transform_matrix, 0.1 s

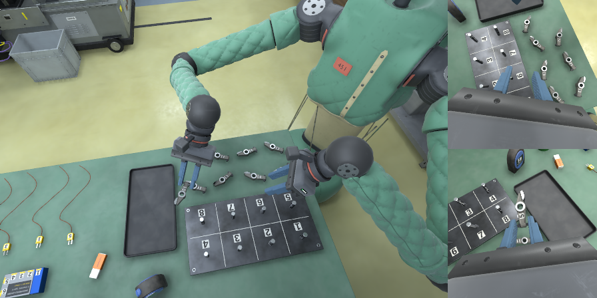R 833 -116 111, 63 26 -73, 52 -84 14, 23. L 677 61 140, 40 -48 -78, -87 -46 -17, 42. Camera 938 152 723, -36 -38 -85, -71 70 -1
right matrix: 0.580 0.518 0.629 0.833 0.469 -0.843 0.263 -0.116 0.667 0.142 -0.732 0.111; gripper: 0.023
left matrix: 0.274 -0.874 0.402 0.677 -0.751 -0.455 -0.478 0.061 0.600 -0.171 -0.781 0.140; gripper: 0.042

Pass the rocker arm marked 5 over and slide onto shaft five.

right matrix: 0.423 0.700 0.575 0.807 0.615 -0.688 0.386 -0.098 0.666 0.190 -0.722 0.117; gripper: 0.000
left matrix: 0.154 -0.914 0.375 0.687 -0.794 -0.341 -0.504 0.047 0.589 -0.220 -0.778 0.145
